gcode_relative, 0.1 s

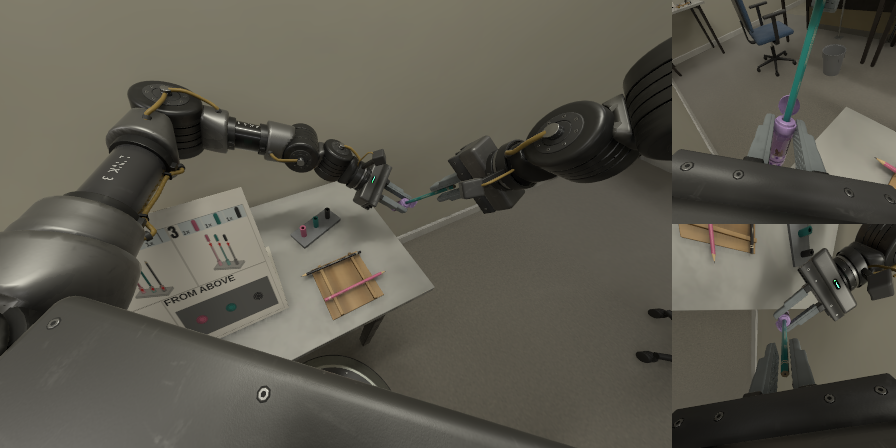R 496 -105 236, 41 41 -81, 39 73 57, 15. L 548 -50 135, 0 -89 -46, -92 18 -35, 23. Base. Head 14 52. Camera 123 18 548, 60 15 -78, 25 -97 0

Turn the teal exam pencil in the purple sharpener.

T1 G91 G1 X0.6 Y0.1 Z-0.8 A-0.5 B-0.3 C0.7 S0.2
T2 G91 G1 X0.0 Y0.0 Z0.0 A0.0 B0.0 C0.0 S0.0
